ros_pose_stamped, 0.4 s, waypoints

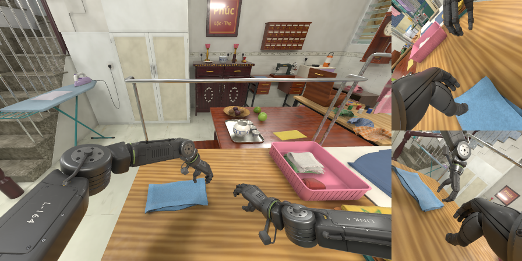R 451 -165 883, 36 20 -91, 80 43 41, 35, tips 13 16 104, 18 63 105, 3 64 105, -10 63 102, -24 65 92. L 563 -25 852, -2 14 -99, -9 99 14, 38, tips 13 -14 105, 17 -65 105, 3 -65 105, -11 -65 102, -23 -67 92. Base. Head 0 32. Camera 144 -1 1382, 85 0 -53, 0 -100 0
right_pose: {position: {x: 0.4514, y: -0.1654, z: 0.8826}, orientation: {x: 0.501, y: 0.840, z: 0.179, w: 0.105}}
right_gripper: {position: 0.0353}
right_thumb: {thumb_x: 0.0127, thumb_y: 0.0156, thumb_z: 0.1044}
right_index: {index_x: 0.0175, index_y: 0.0634, index_z: 0.1048}
right_middle: {middle_x: 0.0033, middle_y: 0.0636, middle_z: 0.1053}
right_ring: {ring_x: -0.0103, ring_y: 0.0634, ring_z: 0.1019}
right_little: {little_x: -0.0235, little_y: 0.0650, little_z: 0.0916}
left_pose: {position: {x: 0.5629, y: -0.0254, z: 0.8523}, orientation: {x: 0.047, y: -0.996, z: -0.070, w: 0.004}}
left_gripper: {position: 0.0379}
left_thumb: {thumb_x: 0.0126, thumb_y: -0.0141, thumb_z: 0.1046}
left_index: {index_x: 0.0173, index_y: -0.0646, index_z: 0.1050}
left_middle: {middle_x: 0.0035, middle_y: -0.0648, middle_z: 0.1048}
left_ring: {ring_x: -0.0109, ring_y: -0.0654, ring_z: 0.1022}
left_little: {little_x: -0.0228, little_y: -0.0667, little_z: 0.0919}
base: {forward: 0.0000, left: 0.0000, turn_left: 0.000}
head: {pan: 0.001, tilt: 0.557}

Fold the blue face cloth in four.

right_gripper: {position: 0.0352}
right_thumb: {thumb_x: 0.0128, thumb_y: 0.0149, thumb_z: 0.1044}
right_index: {index_x: 0.0173, index_y: 0.0642, index_z: 0.1049}
right_middle: {middle_x: 0.0035, middle_y: 0.0640, middle_z: 0.1049}
right_ring: {ring_x: -0.0102, ring_y: 0.0634, ring_z: 0.1019}
right_little: {little_x: -0.0235, little_y: 0.0651, little_z: 0.0916}
left_pose: {position: {x: 0.5590, y: -0.0329, z: 0.7956}, orientation: {x: 0.032, y: -0.996, z: -0.088, w: 0.001}}
left_gripper: {position: 0.0380}
left_thumb: {thumb_x: 0.0127, thumb_y: -0.0137, thumb_z: 0.1042}
left_middle: {middle_x: 0.0037, middle_y: -0.0651, middle_z: 0.1054}
left_little: {little_x: -0.0226, little_y: -0.0667, little_z: 0.0917}
base: {forward: -0.0001, left: 0.0000, turn_left: 0.000}
head: {pan: 0.001, tilt: 0.559}
